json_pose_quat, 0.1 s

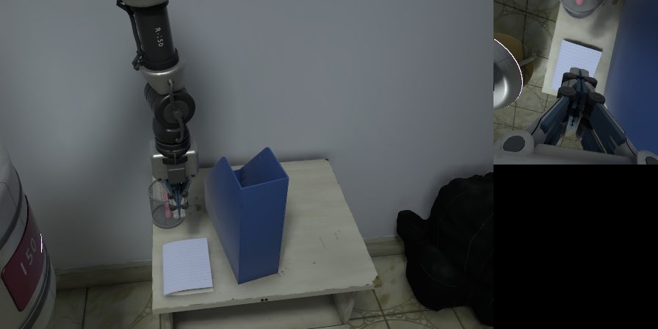R 371 227 175, -1 3 -100, 100 6 -1, 0. Camera 389 -463 872, 13 75 -65, 99 -15 3
{"arm": {"position": [0.371, 0.227, 0.175], "rotation": [0.013, -0.684, -0.729, -0.008], "gripper": 0.000}}

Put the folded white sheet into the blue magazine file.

{"arm": {"position": [0.370, 0.229, 0.123], "rotation": [0.010, -0.690, -0.724, -0.006]}}
